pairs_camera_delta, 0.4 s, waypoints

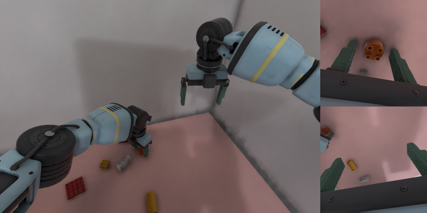R 136 -19 526, 0 78 63, 100 -2 3, 110. L -89 199 722, 1 78 63, 75 41 -52, 58. Base. Camera 634, 0 -77 -63

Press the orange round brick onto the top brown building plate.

R: position x=+0 y=+0 z=+0 | L: position x=+0 y=+0 z=+0 grip=-58
